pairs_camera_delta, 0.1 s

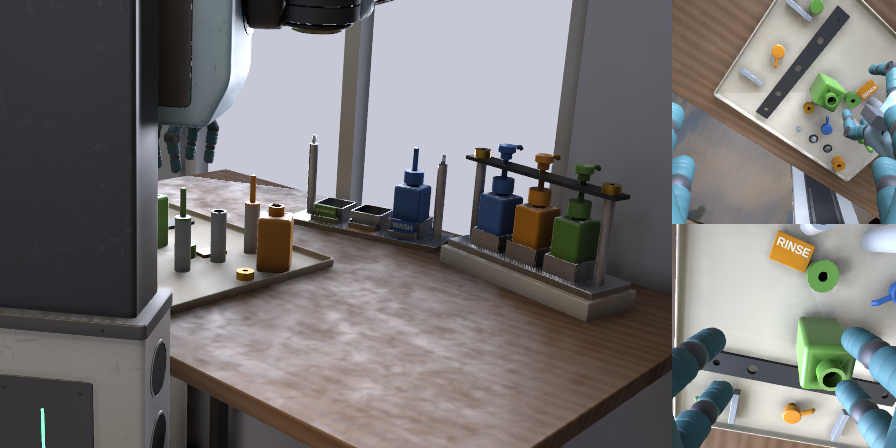R -241 -105 1496, -5 96 28, -47 22 -85, 67, tips 19 -41 131, 19 41 131, -19 41 131, -19 -41 131. L -366 -331 1491, -6 96 27, 99 8 -7, 112, tips 19 66 131, 19 -66 131, -19 -66 131, -19 66 131. Base. Camera 478, 6 -96 -28

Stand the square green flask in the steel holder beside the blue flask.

R: position x=-53 y=+13 z=-14 rotation rx=-0.3 ry=+3.4 rz=+0.9 grip=+1 thumb thumb_x=+0 thumb_y=+0 thumb_z=-1 index index_x=+0 index_y=+0 index_z=-1 middle middle_x=+0 middle_y=+0 middle_z=-1 ring ring_x=+0 ring_y=+0 ring_z=-1 | L: position x=-1 y=+0 z=+0 rotation rx=+0.0 ry=+0.0 rz=-0.1 | base forward=+0 left=+0 turn_left=+0.0
